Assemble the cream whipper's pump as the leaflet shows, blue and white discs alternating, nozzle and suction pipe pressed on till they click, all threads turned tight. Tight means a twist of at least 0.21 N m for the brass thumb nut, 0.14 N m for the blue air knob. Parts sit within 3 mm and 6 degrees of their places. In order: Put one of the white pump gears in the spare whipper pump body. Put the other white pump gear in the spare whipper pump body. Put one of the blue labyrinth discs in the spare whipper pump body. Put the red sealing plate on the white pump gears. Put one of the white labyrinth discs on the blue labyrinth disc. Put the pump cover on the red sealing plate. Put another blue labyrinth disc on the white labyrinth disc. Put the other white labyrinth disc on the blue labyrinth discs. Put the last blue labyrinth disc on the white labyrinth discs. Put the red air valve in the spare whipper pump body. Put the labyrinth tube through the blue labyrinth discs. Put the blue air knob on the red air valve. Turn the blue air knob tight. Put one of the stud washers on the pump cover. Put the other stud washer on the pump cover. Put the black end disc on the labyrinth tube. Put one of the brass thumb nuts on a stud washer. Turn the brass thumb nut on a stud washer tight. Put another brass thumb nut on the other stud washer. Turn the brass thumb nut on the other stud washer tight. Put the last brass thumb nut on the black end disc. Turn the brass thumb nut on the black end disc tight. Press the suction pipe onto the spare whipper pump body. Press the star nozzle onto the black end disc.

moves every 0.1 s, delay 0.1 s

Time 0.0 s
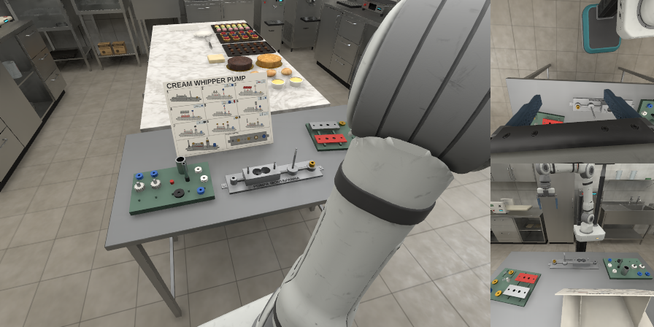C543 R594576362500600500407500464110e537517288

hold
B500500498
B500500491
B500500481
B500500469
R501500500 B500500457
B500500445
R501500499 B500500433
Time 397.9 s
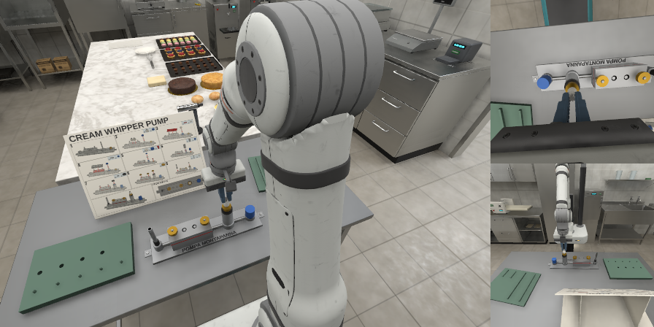C543 R489642363500600501407500464009e516519301

R499500501500500500500
R500500500
hold
R500500500500500500500
hold
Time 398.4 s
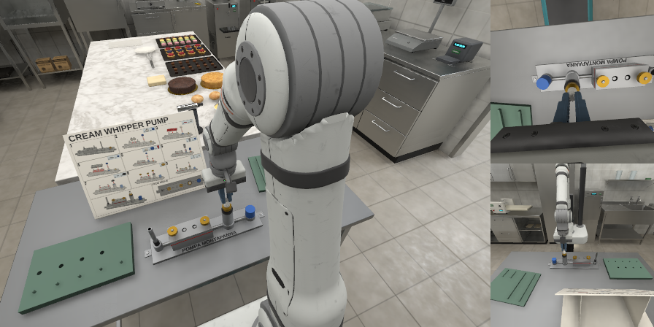C543 R489643362500600501407500464009e516519300

hold
hold
R500499500
R500497500
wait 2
R500500499
hold
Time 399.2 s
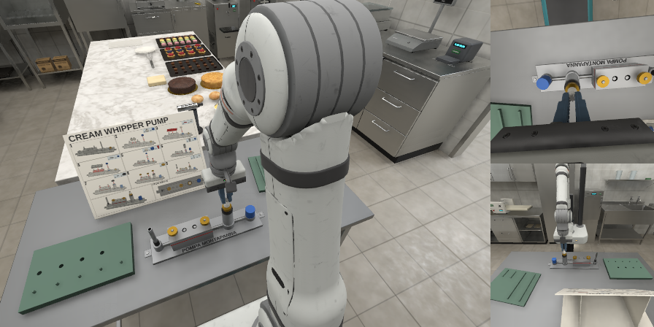C543 R489643362500600500407500464009e516519300

hold
hold
R500500499500500500511
hold
hold
hold
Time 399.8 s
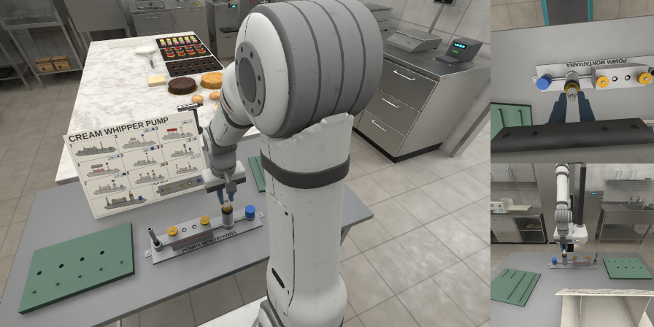C543 R489643362500600501407500464020e516519300

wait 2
R500489500
R500478500499500500540
R500471500500500500540
R500471500500500500540
R500471500500500500540
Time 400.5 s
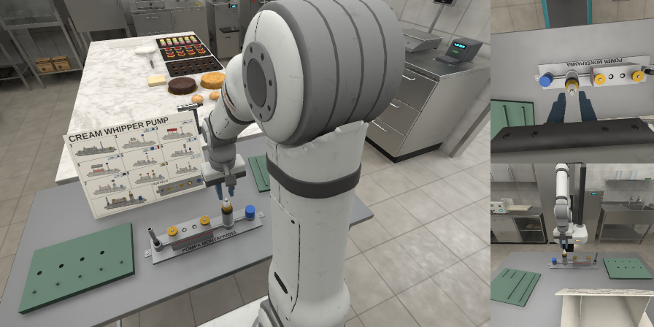C543 R489634362500600500407500464032e519517293

R500471500500500500540
R500472500500500500540
R500472500500500500540
R500474500499500500540
R500478500500500500538
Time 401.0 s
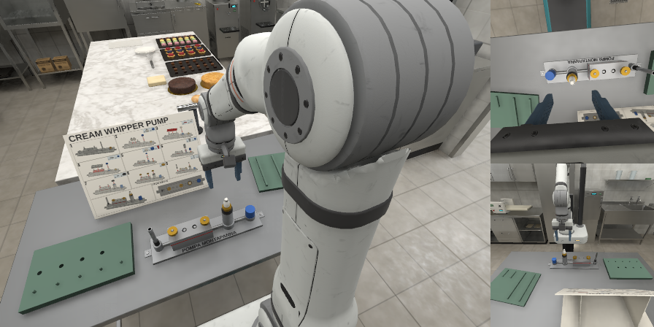C543 R489619362500600500407500463077e522516286

R500488500500500500500
R500496500
hold
R500500500
hold
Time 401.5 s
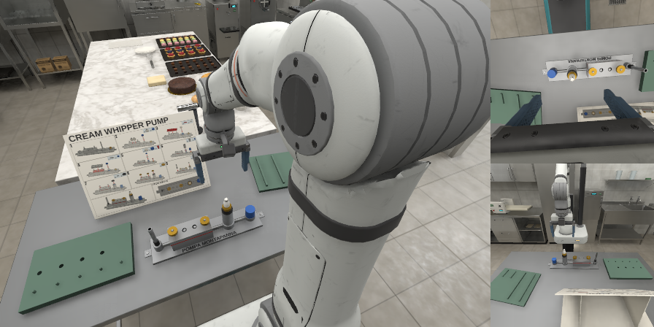C543 R489615362500600500407500463110e523516284

hold
hold
hold
hold
hold
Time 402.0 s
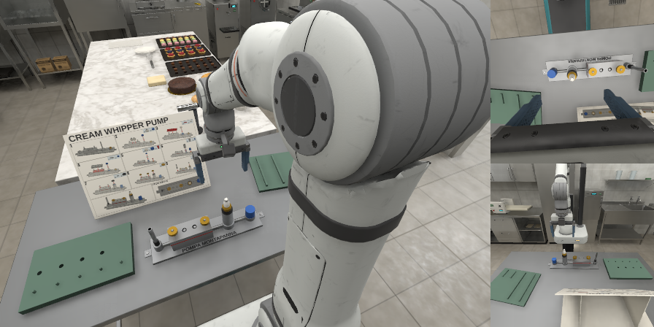C543 R489615362500600500407500463110e523516284

hold
hold
hold
hold
hold
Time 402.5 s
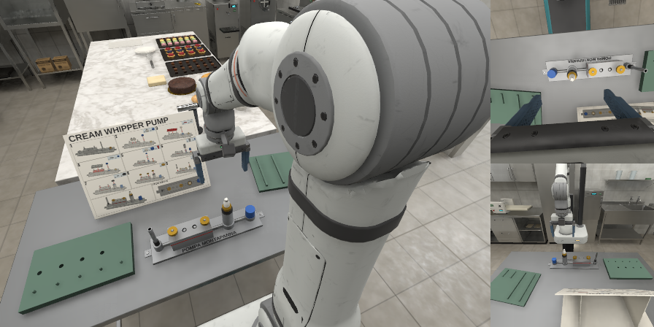C543 R489615362500600500407500463110e523516284

done
